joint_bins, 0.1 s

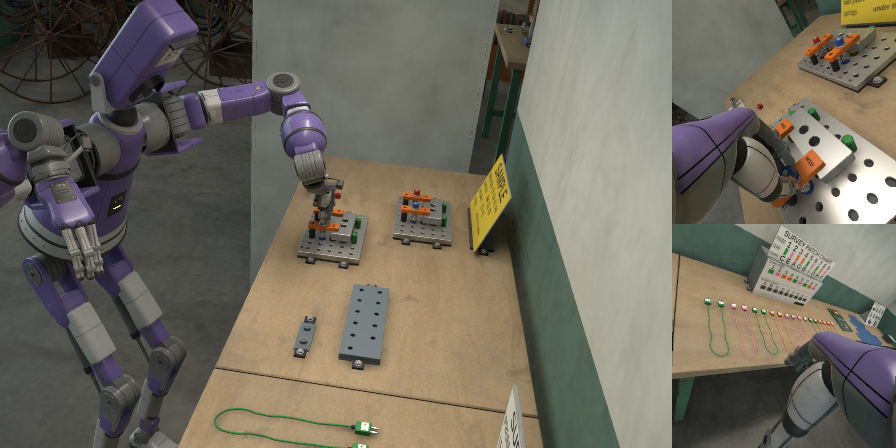R joints 137 93 -70 124 -97 101 -132, 375 -407 319, 0 0 -100, 92 -38 0, 96, tips 15 -12 123, 21 106 124, 4 106 125, -13 107 122. L joints 135 52 -123 106 79 -102 151, 467 339 91, 0 0 -100, 18 -98 0, 13, tips 16 -32 125, 23 -59 125, 7 -61 125, -10 -40 66. Torso joints 427. Base. Camera 1193 -1091 954, -38 79 -48, 88 47 7

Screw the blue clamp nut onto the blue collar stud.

128 128 128 128 128 128 128 255 128 128 128 128 128 128 128 128 128 128 128 128 132 140 125 144 106 141 97 0 128 125 127 128 129 128 128 129 127 128 128 128 128 128 128 128
